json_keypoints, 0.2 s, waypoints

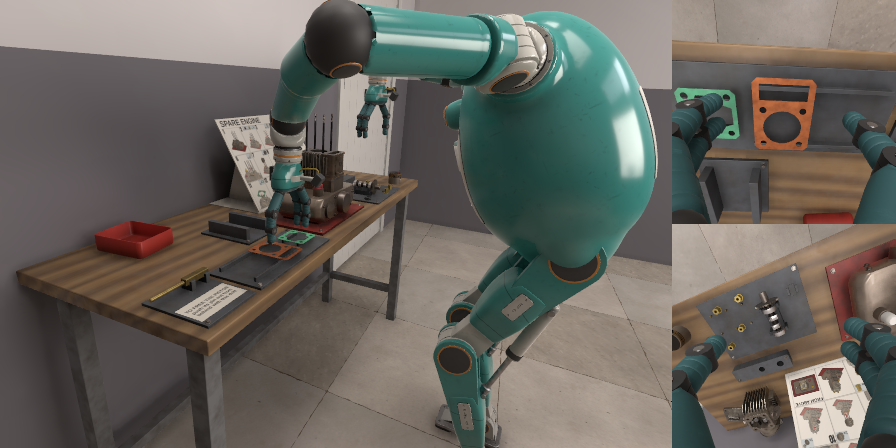R 461 -251 913, 0 0 -100, 31 95 0, 103, tips 0 -61 146, 12 59 147, -12 60 147. L 446 319 756, 0 0 -100, 1 100 0, 105, tips 0 62 145, 12 -60 147, -12 -61 147. Base. Camera 7 1038 1063, 39 -86 -33, -91 -42 4
{"right": {"points": [461.5, -251.0, 1032.7, 442.2, -309.7, 912.8, 480.6, -192.6, 912.6], "thumb": [0.0, -60.8, 145.6], "index": [11.5, 59.4, 146.6], "middle": [-11.5, 59.5, 146.6]}, "left": {"points": [445.9, 318.8, 876.1, 446.7, 382.0, 756.4, 445.9, 256.5, 755.9], "thumb": [0.0, 61.7, 145.3], "index": [11.5, -60.5, 146.6], "middle": [-11.5, -61.1, 146.5]}, "base": [0.0, 0.0, 0.000]}

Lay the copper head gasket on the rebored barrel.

{"right": {"points": [460.9, -252.2, 1032.6, 441.4, -310.5, 912.5, 480.1, -193.4, 912.7], "index": [11.5, 59.7, 146.5], "middle": [-11.5, 59.8, 146.5]}, "left": {"points": [444.9, 318.9, 851.1, 446.6, 367.4, 731.3, 446.0, 271.1, 731.0], "thumb": [0.0, 48.7, 145.4], "index": [11.5, -44.3, 146.5], "middle": [-11.5, -45.6, 146.5]}, "base": [-0.3, -0.1, 0.000]}
